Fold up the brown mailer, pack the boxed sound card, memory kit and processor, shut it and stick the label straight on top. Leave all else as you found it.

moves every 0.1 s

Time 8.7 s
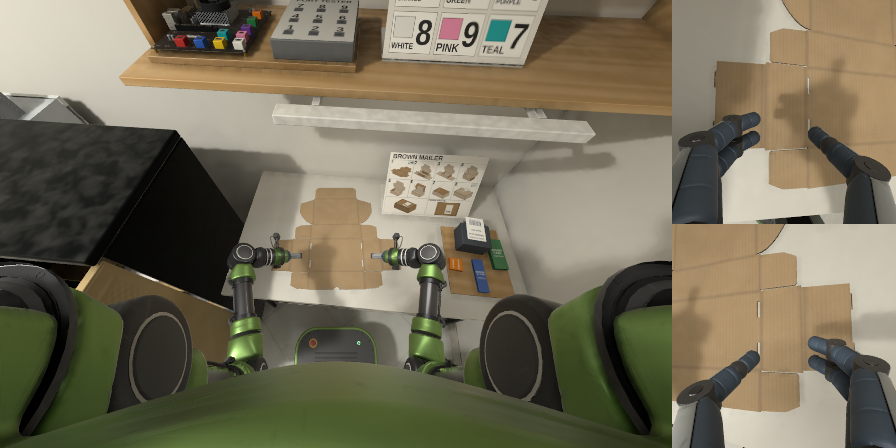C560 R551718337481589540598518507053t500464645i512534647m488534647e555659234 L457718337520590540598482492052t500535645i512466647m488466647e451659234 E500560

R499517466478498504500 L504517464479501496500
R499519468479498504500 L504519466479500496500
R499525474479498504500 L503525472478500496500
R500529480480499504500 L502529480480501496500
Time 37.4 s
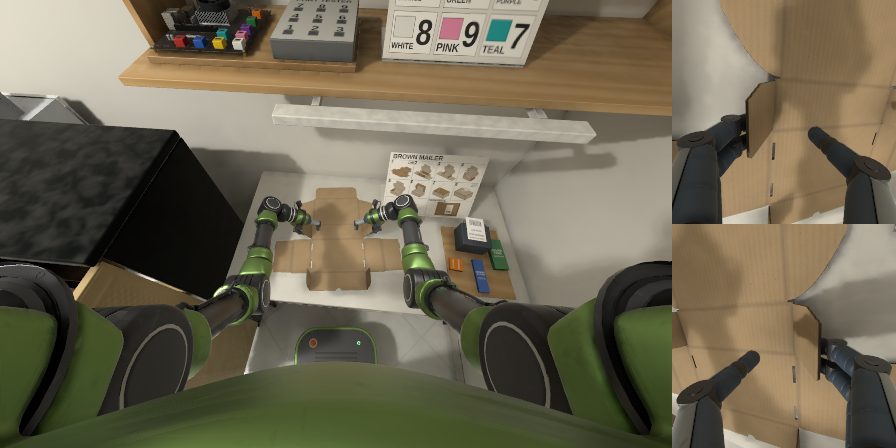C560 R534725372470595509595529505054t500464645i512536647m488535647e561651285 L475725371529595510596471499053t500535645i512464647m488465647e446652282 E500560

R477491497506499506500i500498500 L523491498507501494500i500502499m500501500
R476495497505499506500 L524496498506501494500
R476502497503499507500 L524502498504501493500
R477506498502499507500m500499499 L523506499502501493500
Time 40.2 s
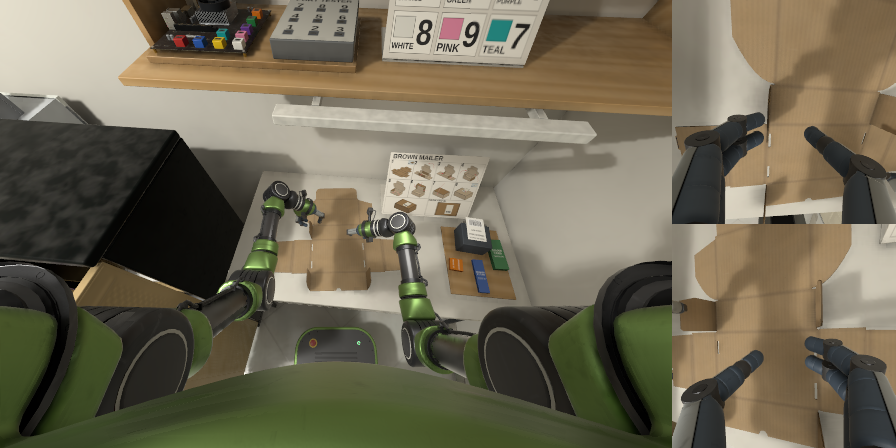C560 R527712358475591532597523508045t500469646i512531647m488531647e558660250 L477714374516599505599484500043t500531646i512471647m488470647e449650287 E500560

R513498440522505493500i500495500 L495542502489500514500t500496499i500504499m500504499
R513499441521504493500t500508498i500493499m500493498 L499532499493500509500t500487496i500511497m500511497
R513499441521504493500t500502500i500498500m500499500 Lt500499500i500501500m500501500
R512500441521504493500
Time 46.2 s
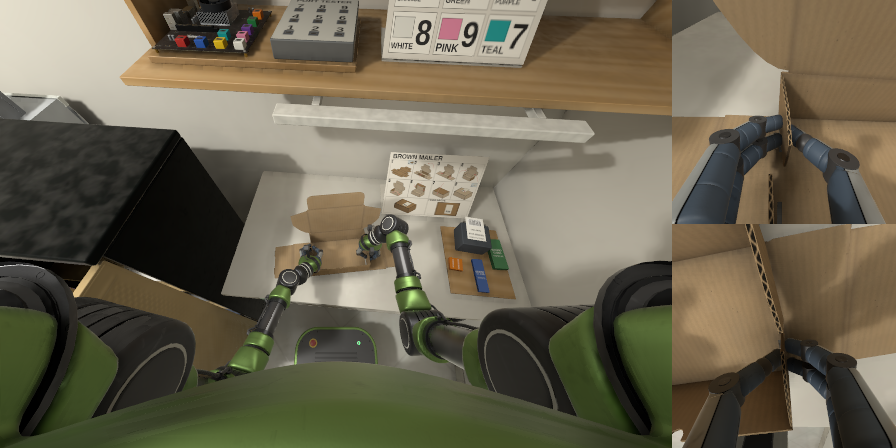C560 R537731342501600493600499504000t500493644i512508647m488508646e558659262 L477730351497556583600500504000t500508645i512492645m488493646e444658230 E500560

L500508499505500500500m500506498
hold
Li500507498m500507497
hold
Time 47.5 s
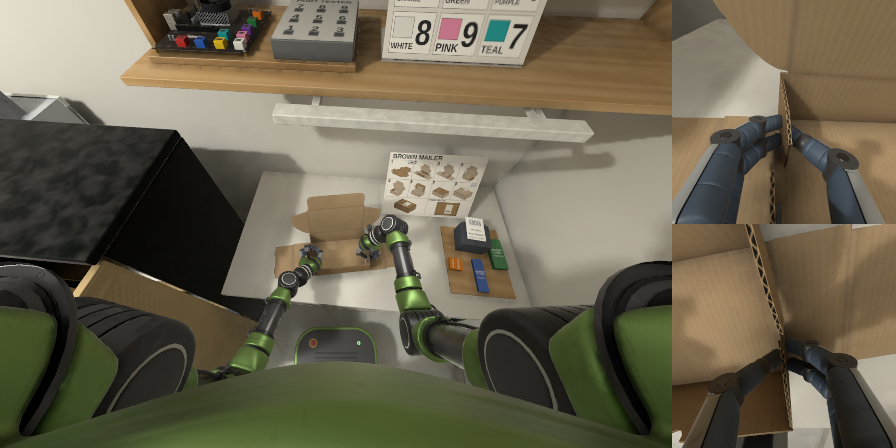C560 R537731342501600493600499504001t500492645i512509647m488509646e558659262 L477731351496553585600500504000t500507644i512492646m488493646e444659230 E500560

R499498499t500497500i500503500m500503500 L500509498499500500500m500522488
R499480500t500496500i500504500m500504500 L500510497498501500500
R501460501500500501500t500487501i500512500m500512501 L500510497498501500500
R511450504500499503500t500480501i500519500m500520501
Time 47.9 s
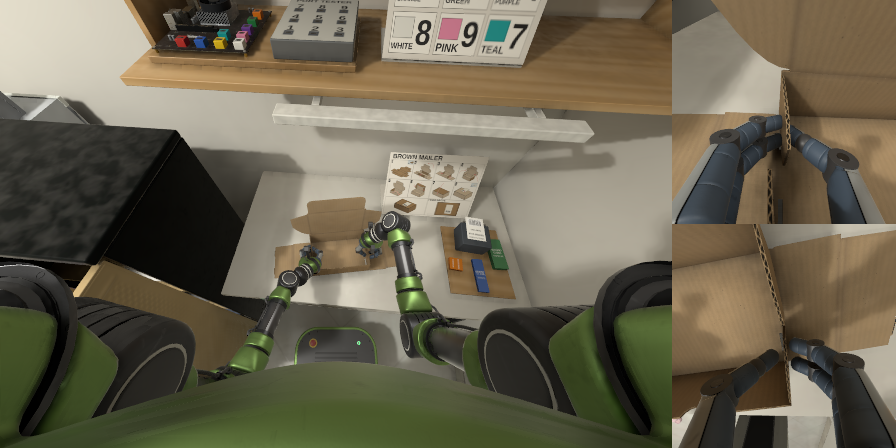C560 R537725342500600493600500504011t500486645i512514647m488514646e558659261 L477731350496556583600500505000t500507644i512492645m488493646e444658230 E500560

R524453507501499505500t500479501i500520500m500520501
R539468512501498508500
R550484516501498509500
R557497518501498510500
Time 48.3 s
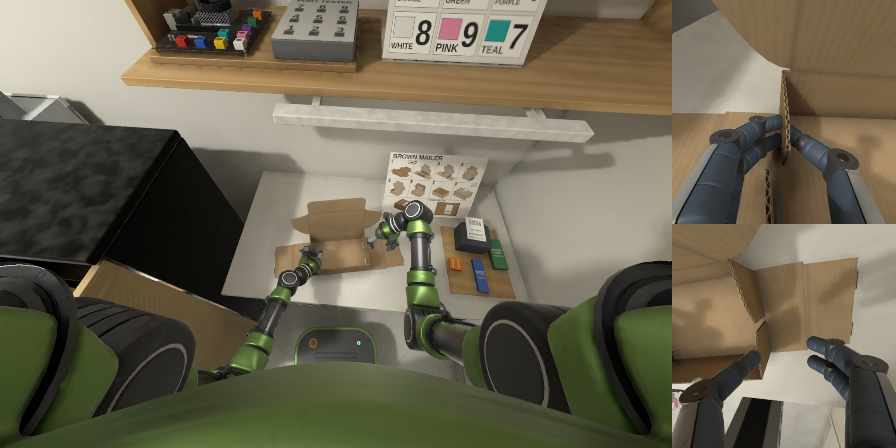C560 R551712346491599495599510506051t500466646i512533647m488534647e560658264 L477732350496557582600500505000t500507644i512492645m488493646e444658230 E500560

R559505518501498510500
R555517516501498510500t500499500
R548529512502498509500
R538541508502499509500
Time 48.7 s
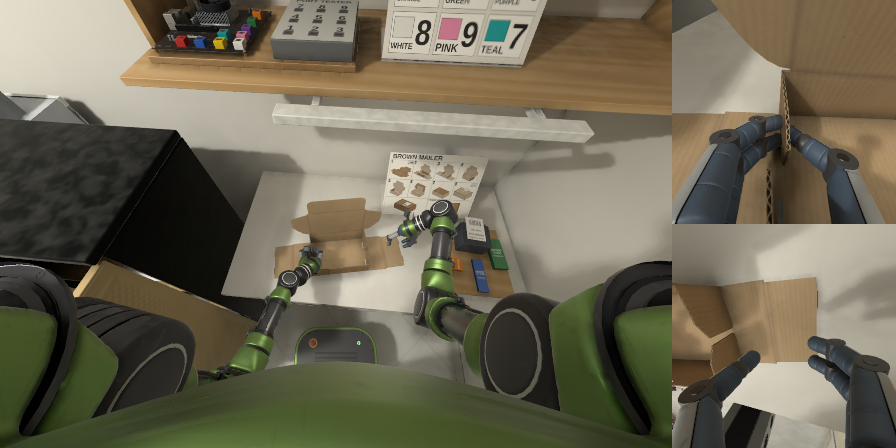C560 R569719351478597496597522508052t500465646i512534647m488534647e568655274 L476732350496557582600500505000t500507644i512492645m488493646e444658230 E500560

R528548505502499508500
R516545502
R507535500
R501521499
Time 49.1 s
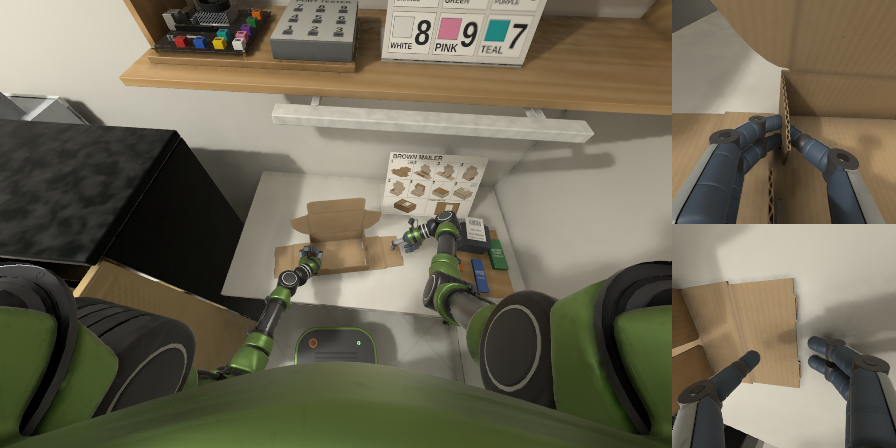C560 R575734352472596497595528509052t500465646i512534647m488534647e574651283 L476732350496557582600500505000t500506644i512492645m488493646e444658230 E500560

hold
hold
hold
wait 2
R500501501
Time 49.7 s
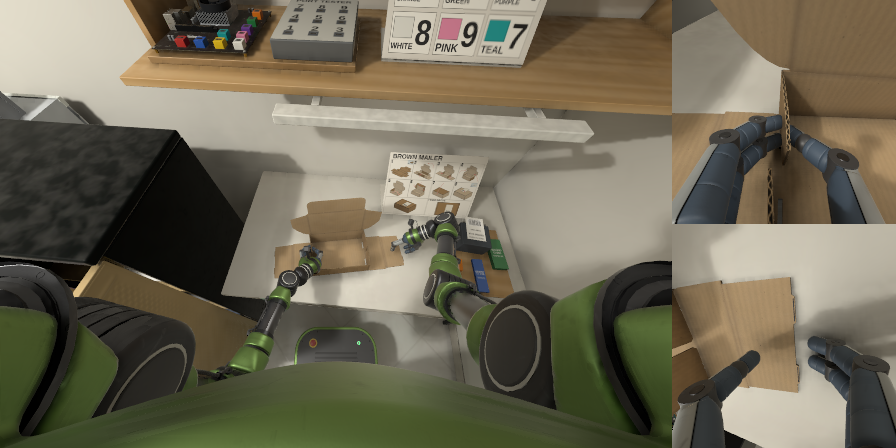C560 R575735352473596497596527509052t500465646i512534647m488534647e575651284 L476732350496557582600500505000t500506644i512492645m488493646e444658230 E500560

R500502501
Rm500501500
Ri500501500
R499501501m500502500
Ri500502500
Rm500503500
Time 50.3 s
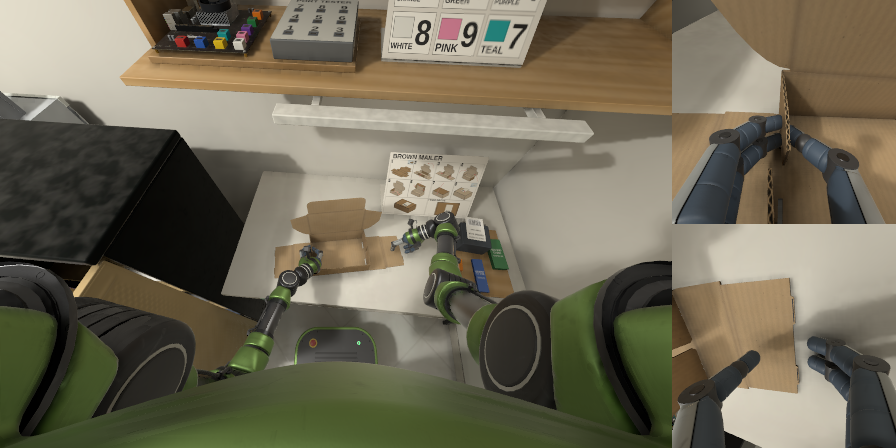C560 R575735352473596497596527509052t500465646i512533646m488533646e575650284 L476732350496557582600500505000t500506644i512492645m488493646e444658230 E500560

R495501501
R487502502i500502500
R482502502
R480502500
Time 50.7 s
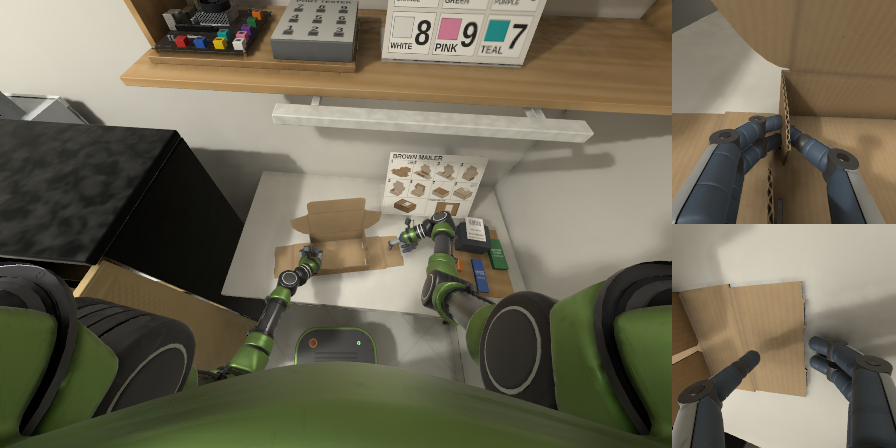C560 R571735353473596498596527509054t500465646i512535646m488536646e574651284 L476732350496557582600500505000t500506644i512492645m488493646e444658230 E500560

R484502498i500501501
Rm500500501
R495499499
R496495499i500497501m500497501
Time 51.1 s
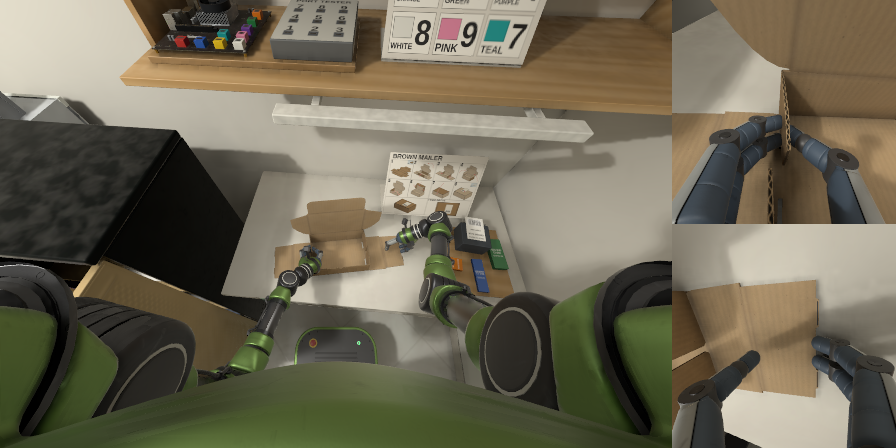C560 R569735353474596498596526509057t500465646i512538647m488538647e572652282 L476732350496557582600500505000t500506644i512492645m488493646e444658230 E500560

R496489499i500496500m500496500
R496485500i500496500m500496500
R494483499i500494500m500494500
R493483499i500494499m500493499
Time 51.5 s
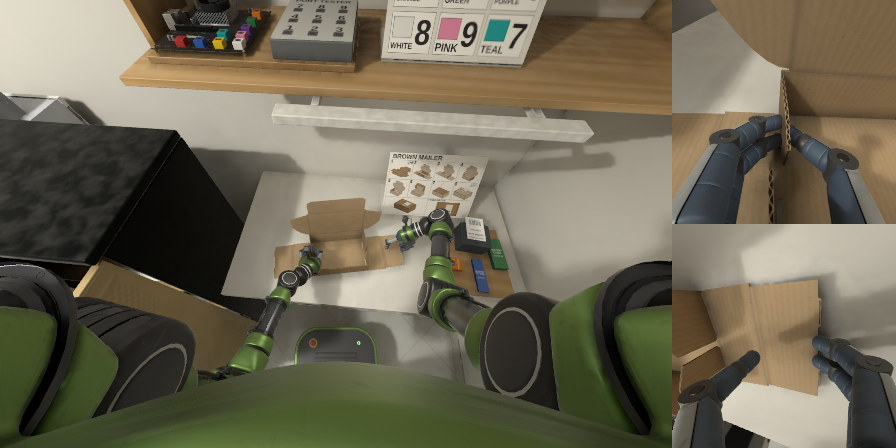C560 R567730352473596498596527509057t500465646i512539648m488539648e570653279 L476732350496557582600500505000t500506644i512492645m488493646e443658230 E500560

R491483499500499501500i500492499
R490484499m500491499
R488485498i500491499m500490499
R486486498i500490498
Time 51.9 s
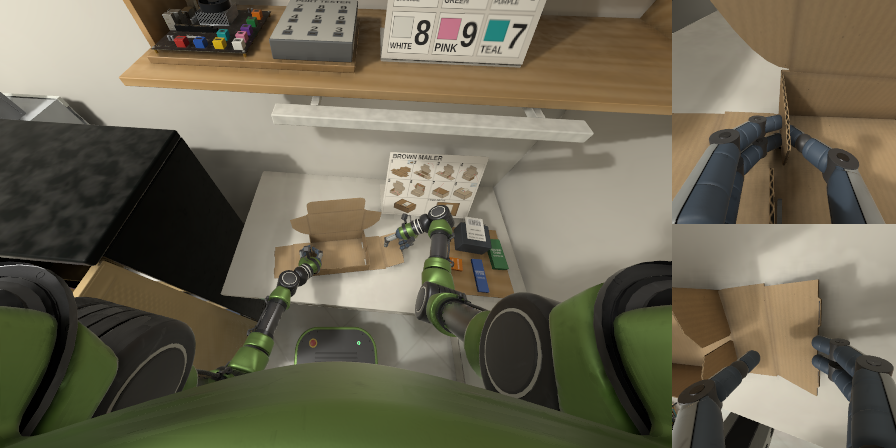C560 R565724352474596498596527510056t500465646i512538647m488538647e569654277 L476732350496557582600500505000t500506644i512492645m488493646e443658230 E500560

R485487498i500489498m500489498
R483489498m500489498
R482491498i500489498m500489498
R481493498
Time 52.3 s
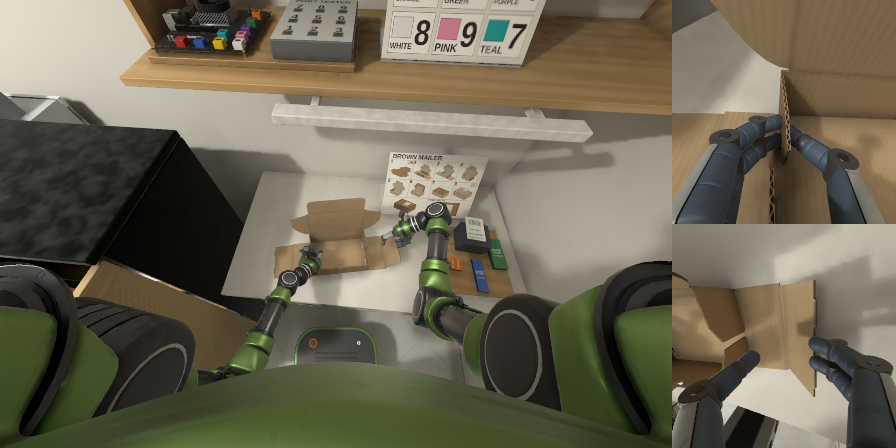C560 R561720352474597498596526510053t500465646i512535646m488535646e567655275 L476732350496557582600500505000t500506644i512492645m488493646e443658230 E500560

R491495499
R511498501i500493500m500493500
R529505503i500496501m500496501
R540515505i500502501m500502501
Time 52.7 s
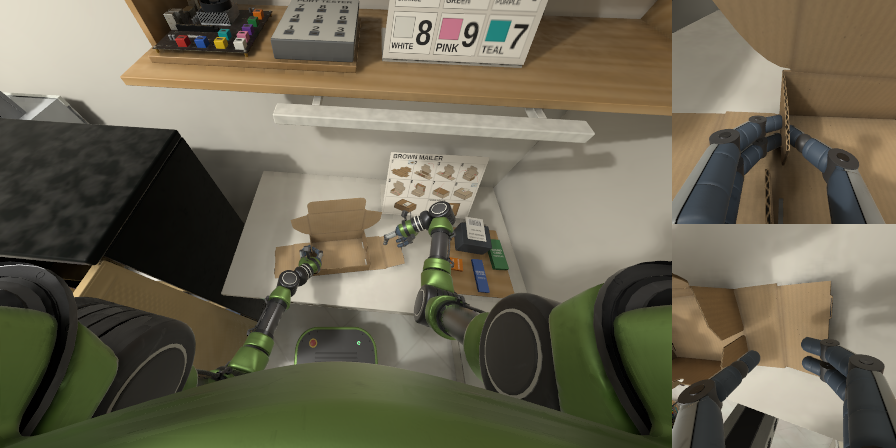C560 R564719352473596497596527510045t500465646i512527645m488527645e568655275 L477731350496557582600500505000t500506644i512492645m488493646e444658230 E500560

R536529504i500506501m500506501
R525540503i500507501m500507501
R513537502
R505523501
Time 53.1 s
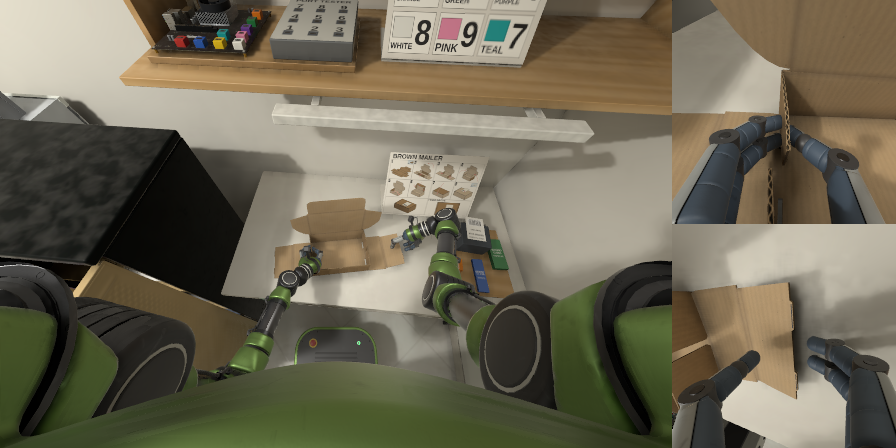C560 R574732353472596497595528510052t500465646i512533647m488534647e574651283 L476732350496557582600500505000t500506644i512492645m488493646e444658230 E500560

hold
hold
hold
R497505500
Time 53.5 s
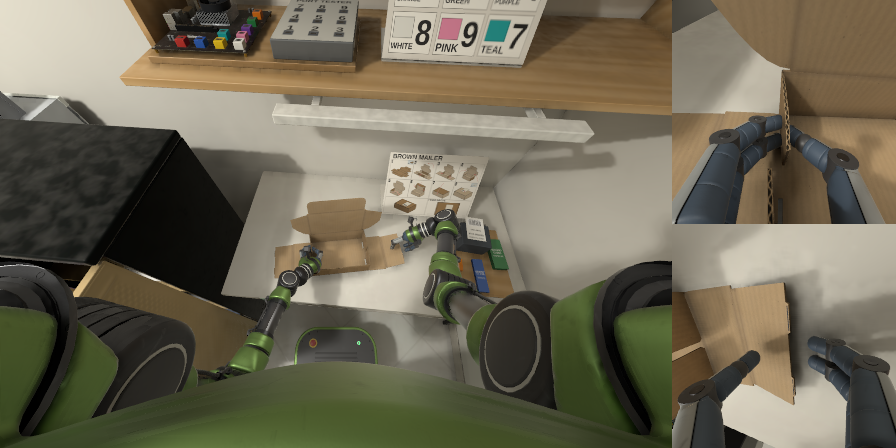C560 R574733353472596497596528510052t500465646i512534647m488534647e575651284 L476732350496557582600500505000t500506644i512492645m488493646e444658230 E500560

R493509500
R485508499
R478502499
R474493497502500502500
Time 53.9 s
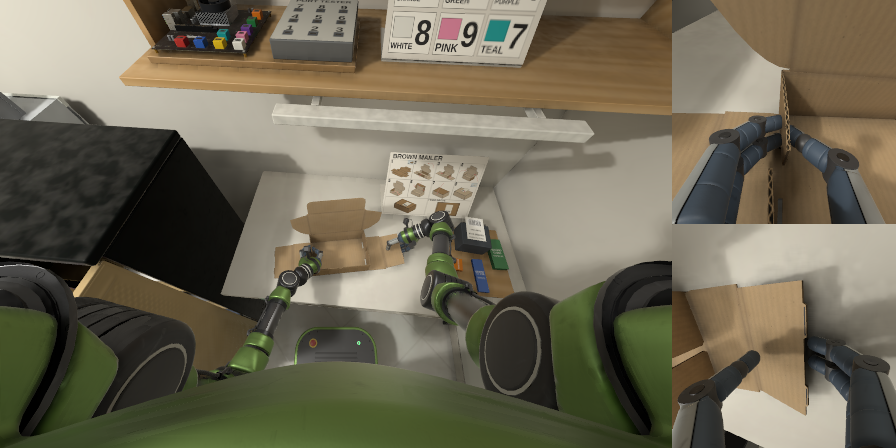C560 R569735353473596497596528510052t500465646i512534647m488534647e573651283 L476732350496557582600500505000t500506644i512492645m488493646e444658230 E500560

R475484497504500504500
R480474497508500505500
R484467498511500504500
R485464498512500503500
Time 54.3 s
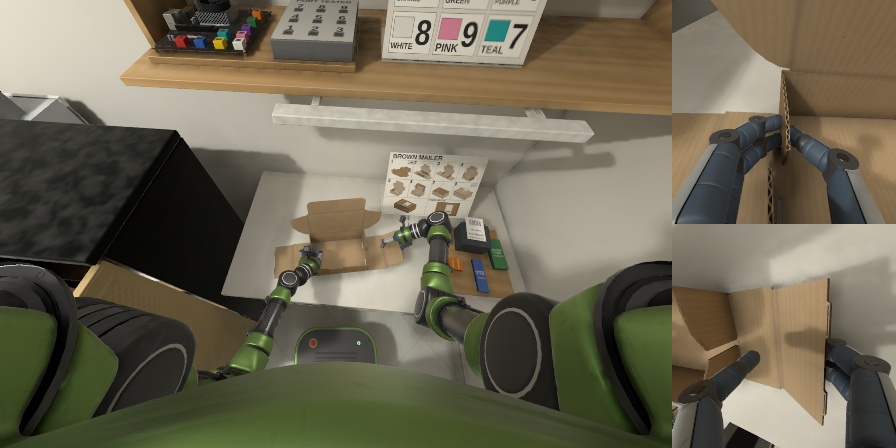C560 R562726352468595507594531513053t500465646i512535647m488534647e568655274 L476732350496557582600500505000t500506644i512492645m488493646e444658230 E500560

R483464497513500503500
R479465497513500502500
R475468497513500502500
R472471497512499502500i500498499
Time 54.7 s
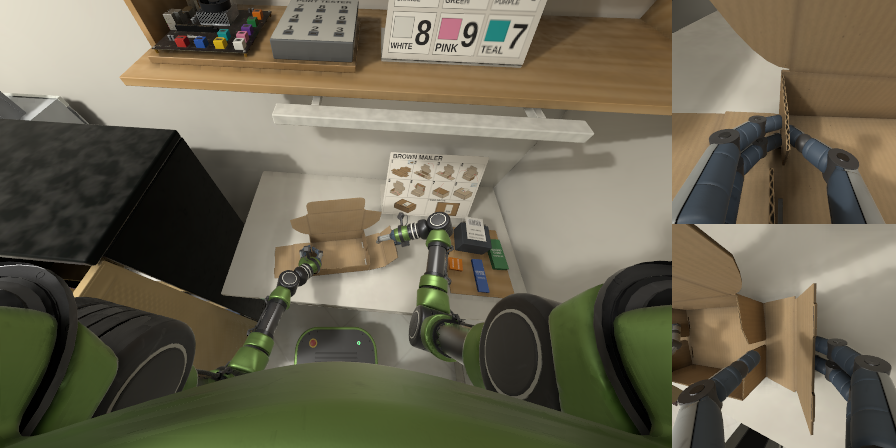C560 R554713352466592522594530518053t500465646i512536647m488534647e564658263 L476732350496557582600500505000t500506644i512492645m488493646e444658230 E500560

R470474497511499503500
R467477498
R465480498
R462484499501500501500i500498500
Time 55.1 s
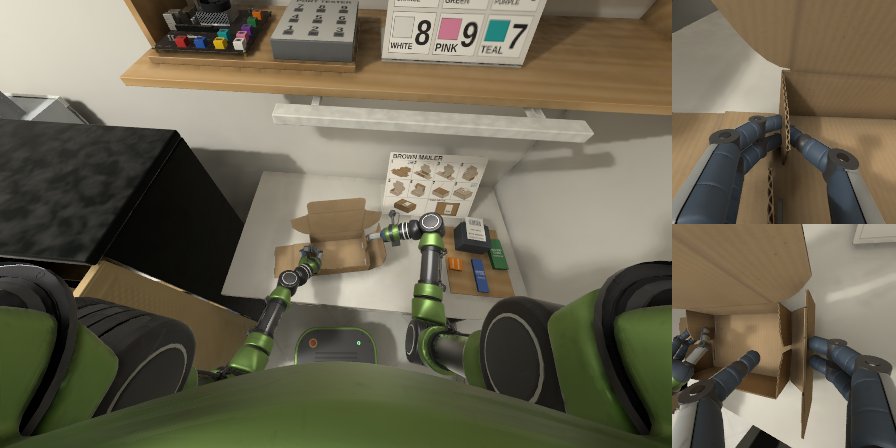C560 R543705351464589528593531521053t500465646i512535646m488535647e560660256 L476732350496557582600500505000t500506644i512492645m488493646e444658230 E500560

R461488499
R460493499i500499500
R460496499
R459501498500500502500i500501501m500498500
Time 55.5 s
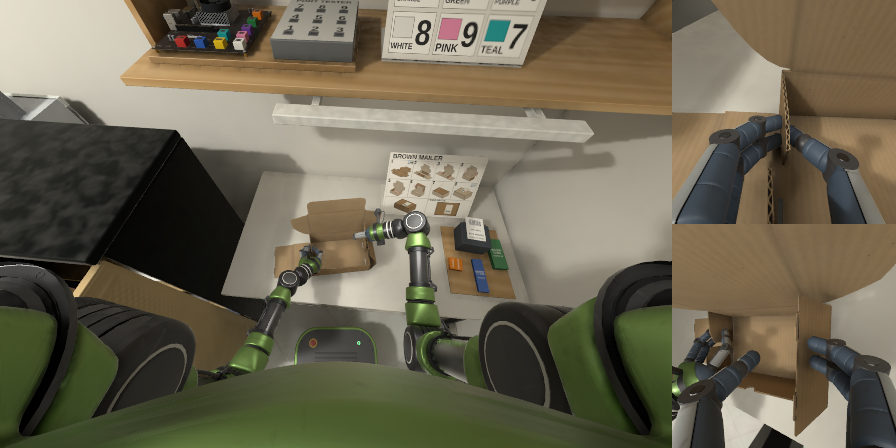C560 R529703351464589529593531521053t500465646i512534646m488536647e559660253 L476732350496557582600500505000t500506644i512492645m488493646e444658230 E500560

R465503499
R493499503501499502500
R526494507502499501500
R550492510504499502500i500500499m500498499
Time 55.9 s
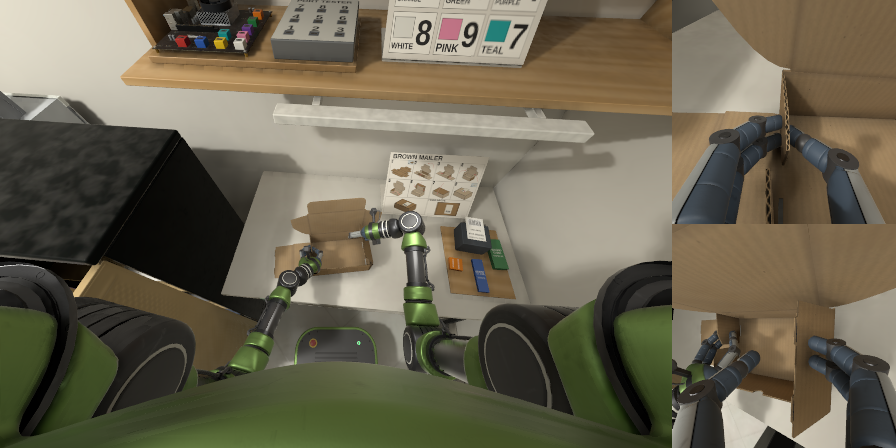C560 R529702352462588530592532522053t500465646i512535647m488535647e559660253 L477732350496557582600500505000t500506644i512492645m488493646e444658230 E500560

R559494511506499502500
R561497511508499503500
R561499510510499504500
R561502509510499504500m500501500
